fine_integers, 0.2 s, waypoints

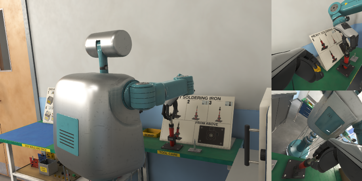R 477 -32 178, 0 0 -100, -98 18 0, 14, tips 15 32 123, 22 61 125, 4 61 124. L 416 168 199, 7 -50 -86, -100 0 -8, 21, tips 15 -29 124, 21 -65 126, 4 -65 125. Base. Camera -626 -941 586, 67 72 -17, 72 -69 -7
47679,-3202,17782,-20053,24175,-62,1380,1550,3210,12340,2153,6103,12477,415,6078,12449,41562,16769,19917,19324,-19778,5994,2130,1528,-2863,12415,2105,-6462,12561,428,-6523,12488,0,0,0

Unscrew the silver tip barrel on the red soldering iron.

47731,-3335,17682,-14834,27695,-63,2066,1550,2811,12340,2153,6503,12477,415,6478,12449,41598,16750,19935,19329,-19783,5988,2126,1540,-2809,12452,2101,-6452,12578,429,-6531,12485,-1,-11,-3
